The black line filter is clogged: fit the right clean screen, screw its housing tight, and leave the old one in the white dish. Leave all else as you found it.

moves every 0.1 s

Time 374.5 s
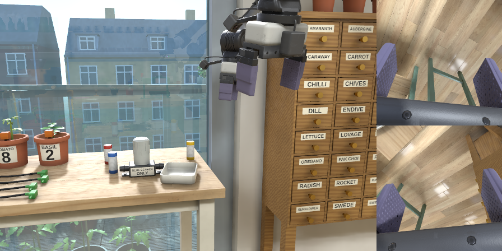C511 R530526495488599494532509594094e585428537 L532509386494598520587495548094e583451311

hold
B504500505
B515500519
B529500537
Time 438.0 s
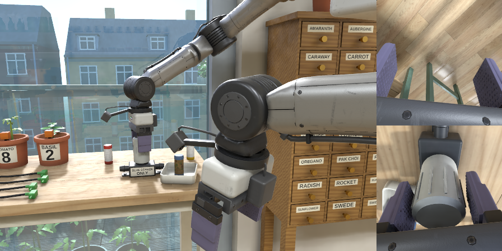C511 R462561477500600500461500592060e523475514 L510556349489598517569495572094e580498292

hold
hold
R500500500500500500460
R500500500500500500490
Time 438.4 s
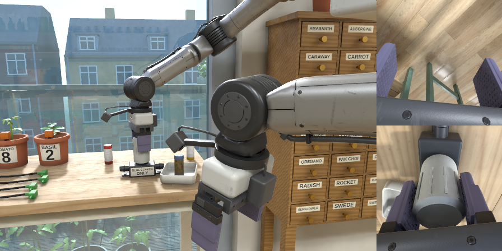C511 R462561477500600500461500592048e523475514 L510556349489598517569495572094e580498292

R500500500500500500490
R500500500500503500490
R500500500500517500500
R500500500500533500500
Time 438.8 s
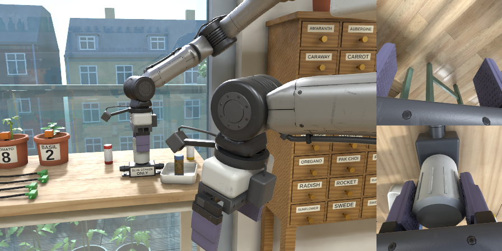C511 R462561477500600500478500597048e523475514 L510556349489598517569495572094e580498292

R500501500500545500500
R500501500500552500500
R500501500500555500500
R500501500500555500500
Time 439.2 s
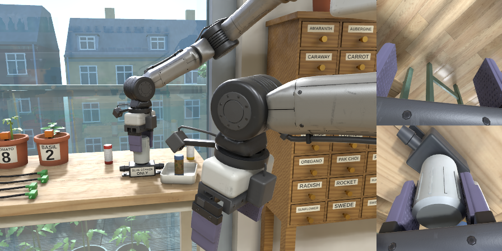C511 R462561476500600500552500585048e524478514 L510556349489598517569495572094e580498292

R500501501500555500500
R500501501500556500500
R500502501500556500500e507512497
R500502501500555500500
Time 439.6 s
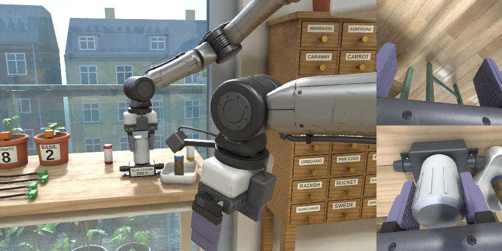C511 R461561476500600500598500519048e527482513 L510556349489598517569495572094e580498292

R500502501500555500500
R500502501500556500500
R501502501500556500500
R501502501500556500500
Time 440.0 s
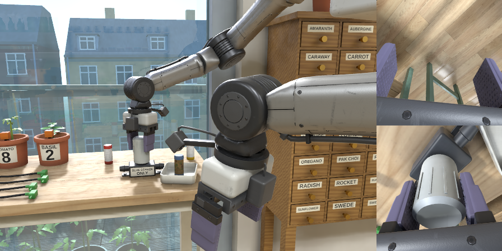C511 R461561476500600500580500440048e530486511 L510556349489598517569495572094e580498292

R501502501500556500500
R501502501500556500500
R501502501500555500500
R501502500500556500500
